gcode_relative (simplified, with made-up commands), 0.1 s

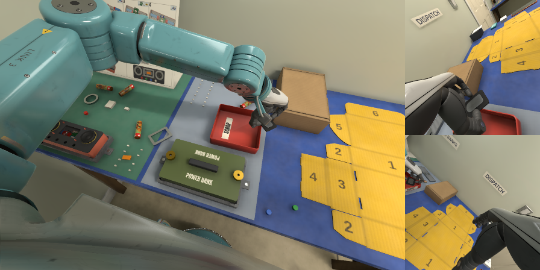R 314 -453 313, 0 0 -100, 100 0 0, 96, tips 15 -12 123, 21 106 124, 4 106 125. L 501 -58 79, -1 -3 -100, -71 70 -1, 20, tips 17 -22 107, 17 -70 108, 6 -45 63. Base. Head 18 57. Camera 157 22 471, 52 17 -84, 31 -95 0

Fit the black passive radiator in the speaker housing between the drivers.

T2 G91 G1 X-4.8 Y23.7 Z0.5 A-0.2 B0.1 C1.8 S5.4
